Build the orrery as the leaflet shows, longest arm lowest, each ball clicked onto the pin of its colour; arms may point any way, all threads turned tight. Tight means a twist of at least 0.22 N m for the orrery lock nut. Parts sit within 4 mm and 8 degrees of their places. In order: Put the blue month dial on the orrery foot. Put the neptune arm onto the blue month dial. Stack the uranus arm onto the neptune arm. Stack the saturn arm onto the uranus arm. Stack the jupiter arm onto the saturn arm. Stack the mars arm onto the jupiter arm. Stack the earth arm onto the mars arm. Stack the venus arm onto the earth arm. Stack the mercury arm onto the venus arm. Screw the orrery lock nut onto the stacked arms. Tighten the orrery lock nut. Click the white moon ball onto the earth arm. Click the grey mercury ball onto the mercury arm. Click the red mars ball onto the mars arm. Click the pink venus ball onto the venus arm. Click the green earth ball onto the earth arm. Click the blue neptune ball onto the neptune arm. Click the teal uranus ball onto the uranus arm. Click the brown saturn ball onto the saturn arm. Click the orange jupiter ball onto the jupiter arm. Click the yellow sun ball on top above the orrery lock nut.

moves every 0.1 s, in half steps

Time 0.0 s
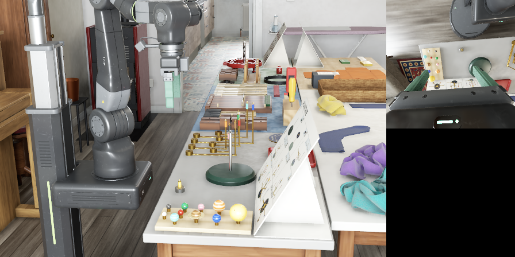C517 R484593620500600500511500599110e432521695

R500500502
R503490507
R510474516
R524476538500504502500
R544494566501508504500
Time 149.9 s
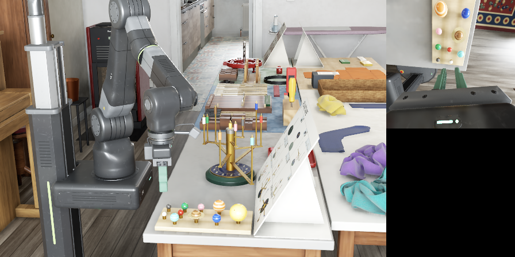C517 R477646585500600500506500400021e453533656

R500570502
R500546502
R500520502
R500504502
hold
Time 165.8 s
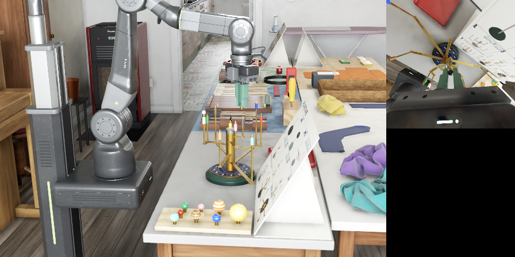C517 R535609664500600500555500417011e452524695

R507520509
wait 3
R498500500
hold
R498500498
hold
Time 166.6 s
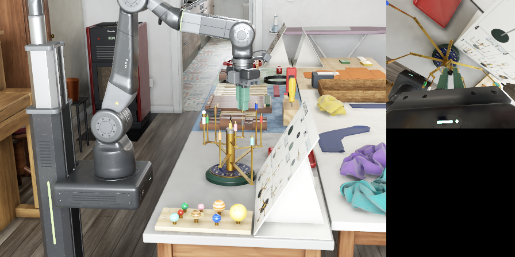C517 R536611664500600500555500417011e453524695

R498500500
hold
hold
R498508500
R498516500
R498514500
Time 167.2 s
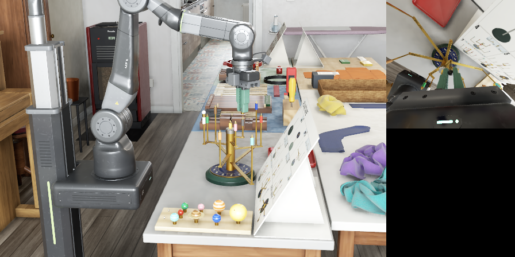C517 R536613664500600500555500417011e454524695

R498510500
R498508500
R500506502
hold
R498500502
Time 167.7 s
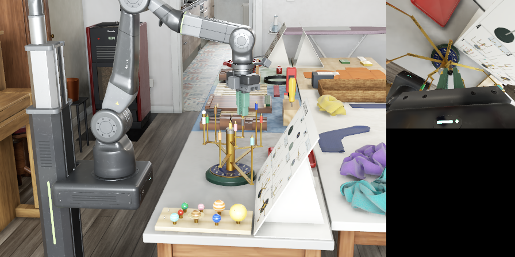C517 R536615664500600500555500417011e454524695

hold
hold
R498504500
R498510500
R498514502
R498518502
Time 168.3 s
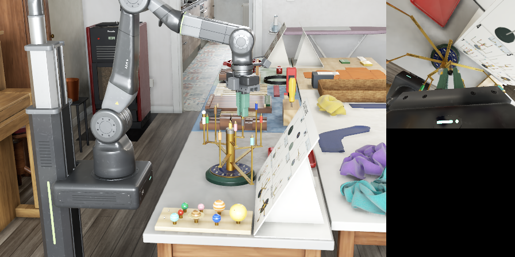C517 R536615664501600500555499417011e455524695

hold
R498514502
R498504502
R498494502
R498492502
hold
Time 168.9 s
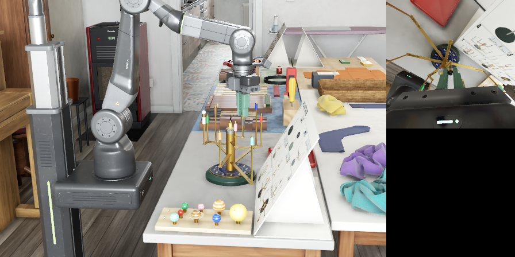C517 R536615664500600500555500417011e455524695

hold
R498492502500500500511
hold
hold
hold
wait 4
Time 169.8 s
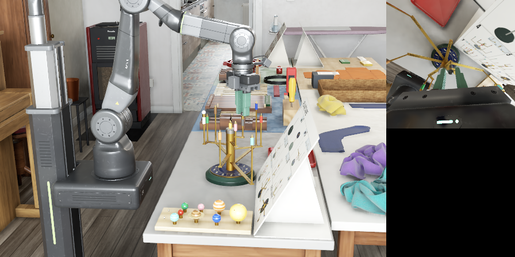C517 R536615664500600500555500417022e454524695

R493484493
R485472479500496500500
R469478453500486500500
R453496426500476500500
R447508413500470500500
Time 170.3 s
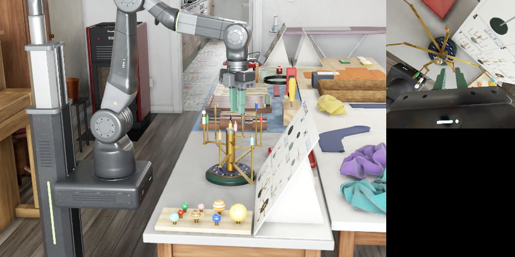C517 R530611654500600500563500423022e451523693

R447512413500466500500
R447516416498464500500
R448520419498464500500
R452520421498466502500
R454520424500466502503
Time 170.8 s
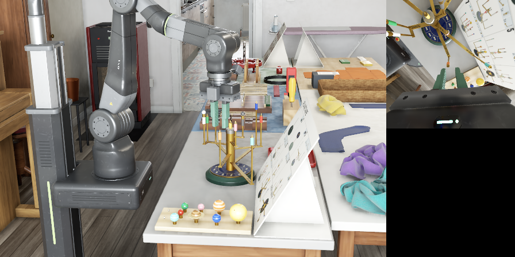C517 R516616631500600500585500447022e450524687

R453518426500464500500
R453518426498464500500
R455520426498464500500
R455524426498464502500
R455528426498464502500
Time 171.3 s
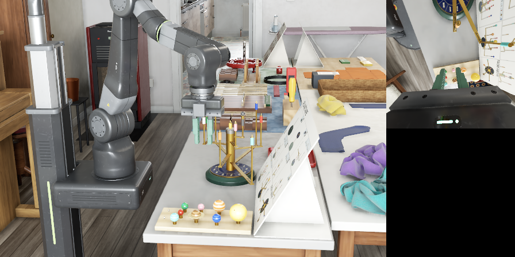C517 R503622610500600500598500479025e452526678

R455536428500464500500
R455544430500466500500
R457552430498466500500
R461566437498466500500
R466578448498470500500
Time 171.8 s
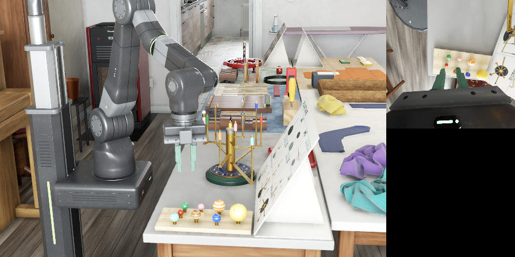C517 R493633593500600501600499508025e456531663

R475586466498478502500
R487586482500486502500
R495568493
R498546500498498500500
R497522504
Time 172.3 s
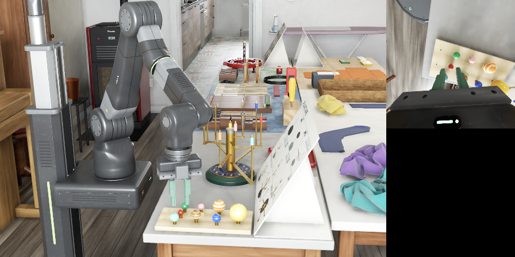C517 R488655585500600501597500523025e461538652

R500504502
hold
hold
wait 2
R499498504
R499496504
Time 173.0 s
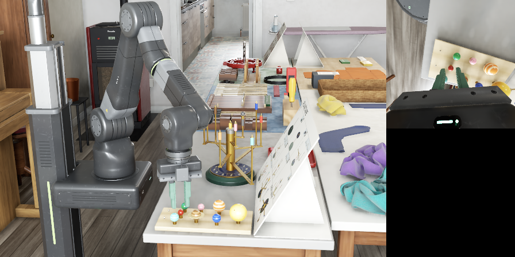C517 R488656586500600500597500523025e461538652

hold
hold
hold
R500512502
R500524502
R500528502
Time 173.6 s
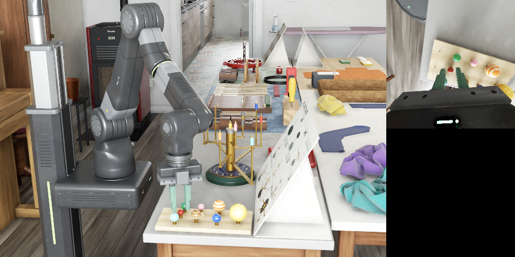C517 R488659586500600500597500523025e462539651

R498524502
R498512502
R500502502
hold
R500498502500500500474
hold
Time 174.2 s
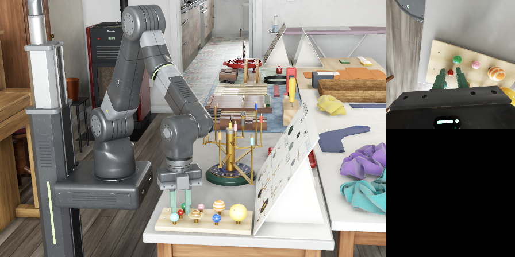C517 R488662586500600500597500523025e463540649

hold
hold
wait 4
R498490502
R498478502
R500464502
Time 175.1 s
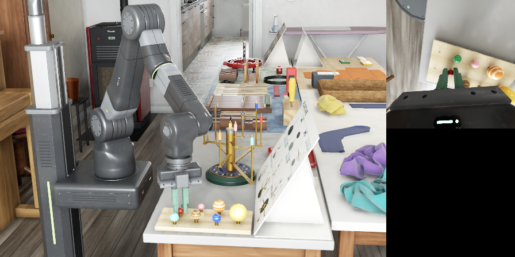C517 R488660586500600500597500523013e462539650

R502450502
R505428509
R509410518
R520406529
R530412543
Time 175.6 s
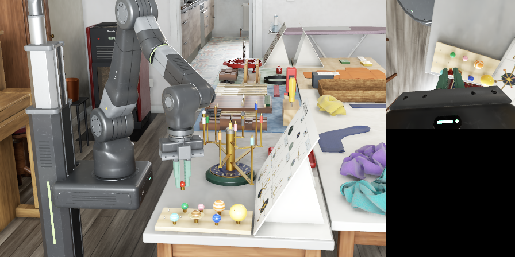C517 R490642588500600500597500523013e457532661

R537422557
R544432566
R549444571
R553454575
R556462580
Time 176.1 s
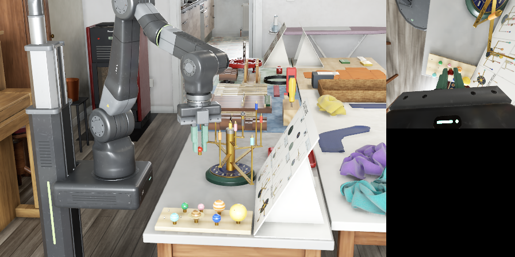C517 R503623607500600500597501523013e454527675

R557466584
R557472584
R557474584
R557476584
R557476584
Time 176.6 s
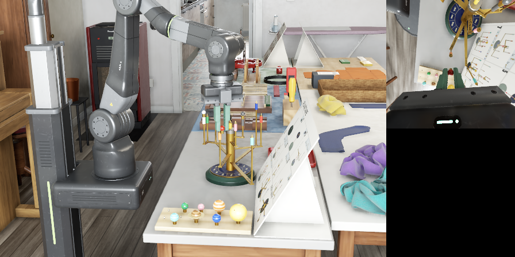C517 R520615629499600500597501523013e453525685

R557476584
R558476582
R560476583
R559478584
R557480584
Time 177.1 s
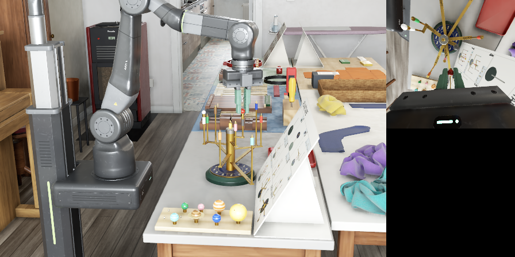C517 R536609652499600500597501523013e457525692

R557482584
R558490582
R553500575
R534514552
R516524525
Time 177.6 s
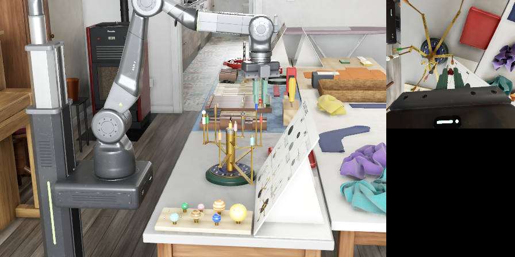C517 R550608672499600500597501523013e464527696

R503518507
hold
hold
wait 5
R496498499
hold
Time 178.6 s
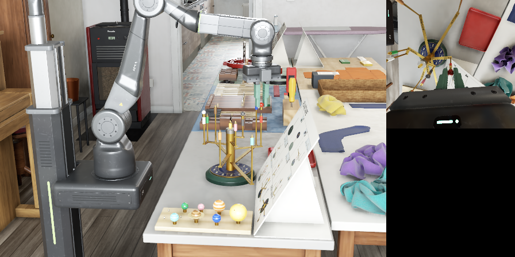C517 R551610673500600500597500523013e465527697

hold
hold
R498508500
R498516500
R498516500
R498510502
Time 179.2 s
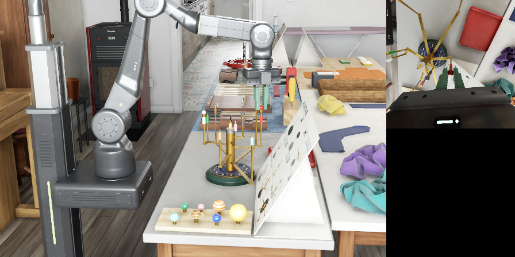C517 R551613672500600500597500523013e466528696

R498508502
R498506500
R498504500
hold
hold
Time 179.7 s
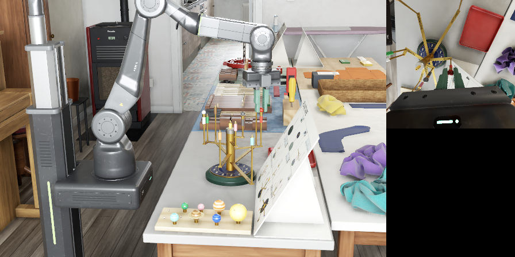C517 R551615672500600500597500523013e466528696

hold
R498504502
R498510502
R498514500
R498518500
R498518500
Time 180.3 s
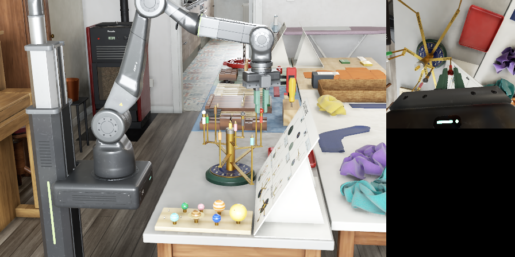C517 R551615672500600500597500524013e466528696

hold
R498506502
R498496502
R496494501
hold
hold
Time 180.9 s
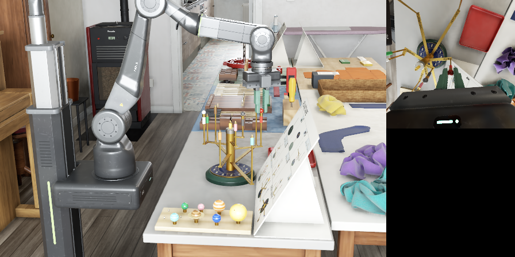C517 R551615672500600500597500523013e466528696

R498494502500500500511
hold
hold
hold
R498498500
hold
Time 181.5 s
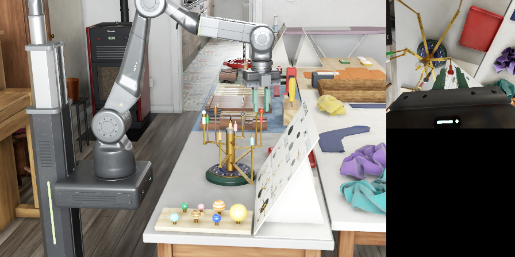C517 R551614673500600500597500524024e466528697

hold
hold
R495482495
R488468484
R470474457500498500500
R455490430
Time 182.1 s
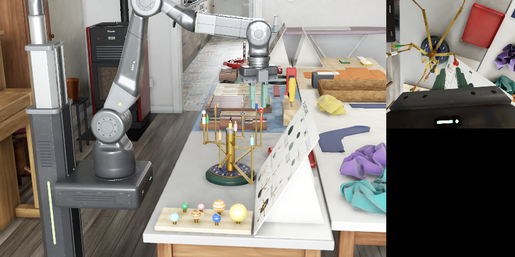C517 R547610666500600500597500524024e463527695

R447504416500496500500
R445516414500494500500
R445520414500494500500
R445520414500496500500
R447520414498496500500
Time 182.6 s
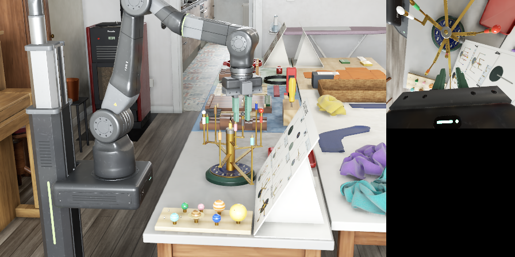C517 R532615642500600501596500528024e458526689

R447522414498494500503
R447522414498494500500
R445522416498494500500
R445522416500494502500
R447520414500496502500
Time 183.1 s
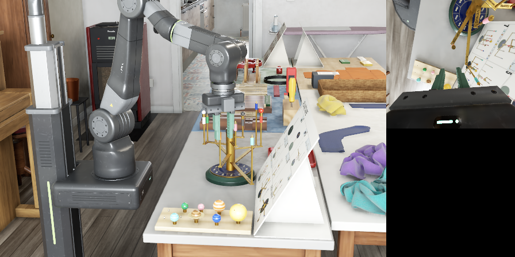C517 R519620621500600501594500534027e457527680

R449522415498496500500
R446526418498494500500
R450538423498494500500
R455552430498496500500
R464570446500496502500
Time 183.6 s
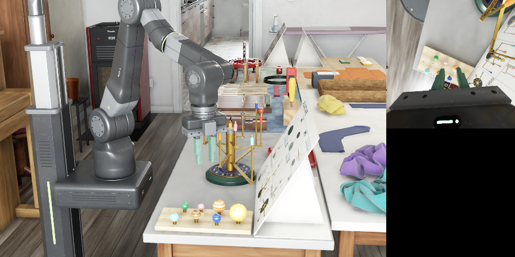C517 R504632597500600501592499538027e459530668

R474584461500496502500
R485590477
R493586491
R498566500
R497544504
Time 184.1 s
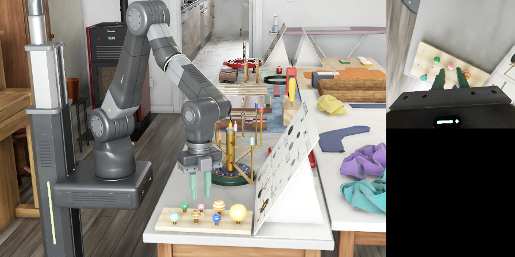C517 R502654593500600501592500540027e466538657

R497520504
R500504502
hold
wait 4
R499498504
hold
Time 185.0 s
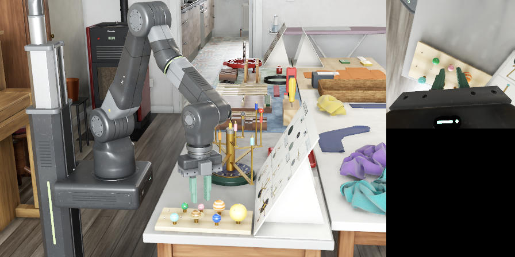C517 R502655593500600500592500540027e467538656

hold
hold
R500510502
R500524502
R500528502
R498524502
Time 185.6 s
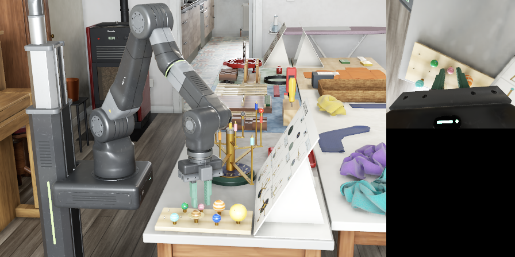C517 R502659593500600501592500540027e468540654

R498514502
hold
hold
R500498502500500500472
hold
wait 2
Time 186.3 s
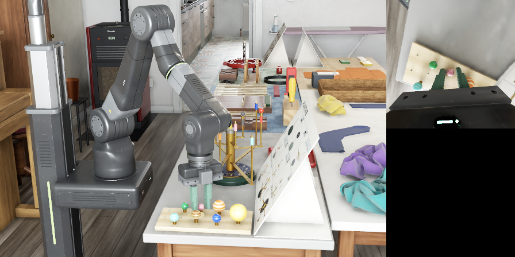C517 R502662593500600500592500540019e469541653

hold
hold
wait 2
R498488502
R498478502
R499462504
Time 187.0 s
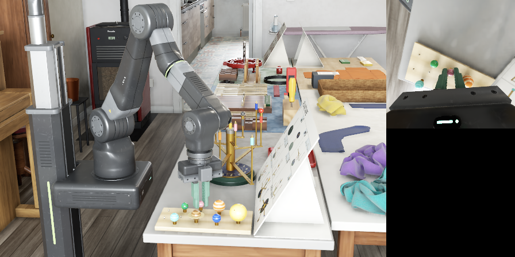C517 R502660593500600501592500540016e468540654

R501448506
R505426517
R511412530
R520412550
R528420565
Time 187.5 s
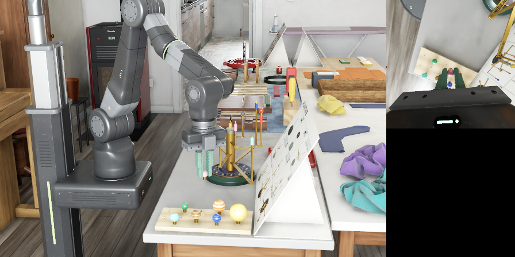C517 R506638601500600500592500539016e462532665

R532430576
R536438581
R537444585
R537444587
R537444587
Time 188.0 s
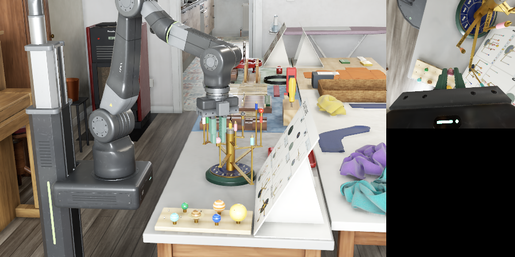C517 R515623621499600500592501539016e455526681

R539444585
R539446585
R539446585
R539454587
R535466583
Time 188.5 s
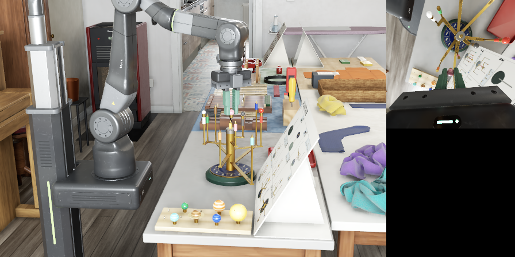C517 R527608647499600500592501539016e450523691

R525496557
R512520528
R503520509
R500506502
hold
R498500500
hold
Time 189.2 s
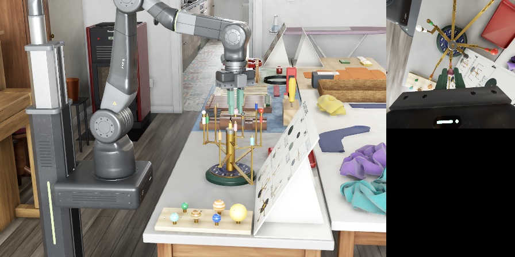C517 R529610653500600500592500540016e451523693

hold
R498500500
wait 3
R500508500
R500516500
R498516500
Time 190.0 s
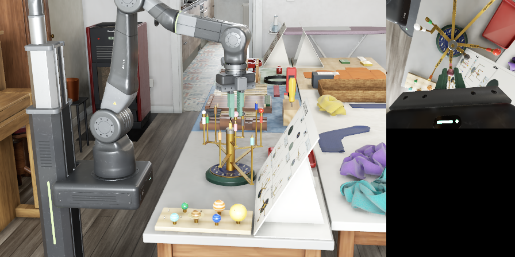C517 R529613652500600500592500540016e452524692

R498510502
R498508502
R500506502
R498504500
hold
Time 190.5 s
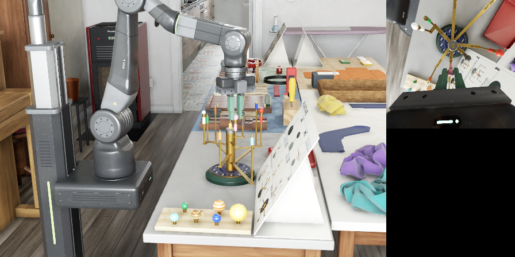C517 R529615652500600501592500540016e453524692

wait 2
R498504502
R498510502
R498514502
R498518500
R498520500
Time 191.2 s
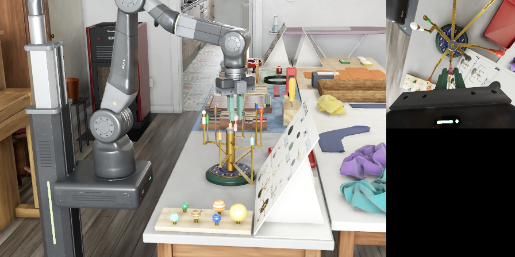C517 R529615652500600500592500540016e453524692

R498516500
R498506500
R498496502
R498494502
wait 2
R498494500500500500511
hold
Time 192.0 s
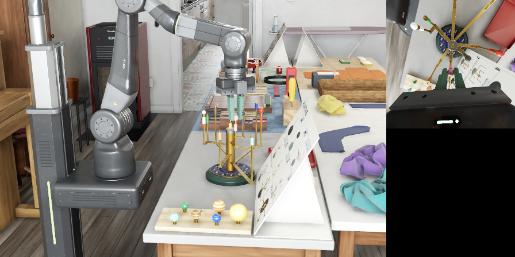C517 R529615652500600501592500540016e453524692

hold
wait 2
R498500502
hold
hold
R498478500
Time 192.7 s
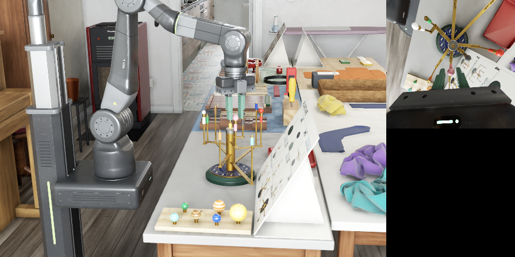C517 R529615652500600500592500540027e452524692

R495458495
R482450475498504498500
R467458452500512500500
R454490434500518500500
R449528425500520500500
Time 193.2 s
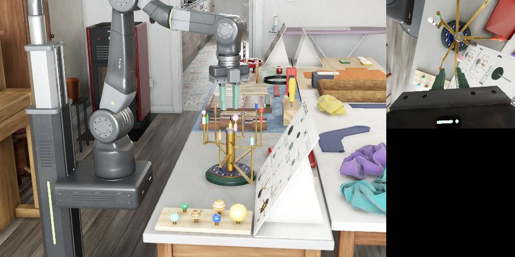C517 R524605645500600500594500534027e448523691

R447548425500524500500
R449552425500526500500
R449552425498528500500
R449554427498528502500
R449554427498528502500
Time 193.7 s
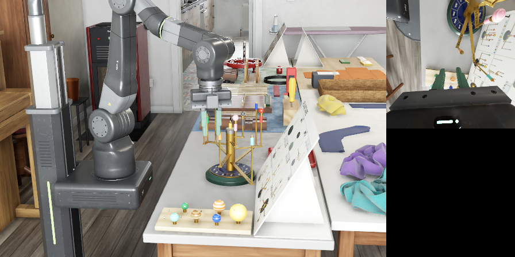C517 R510618624501600501599499511027e450524683

R451554425498528500500
R451554427500526500500
R451556429500526500500
R454562432498526500500
R457570440498524502500
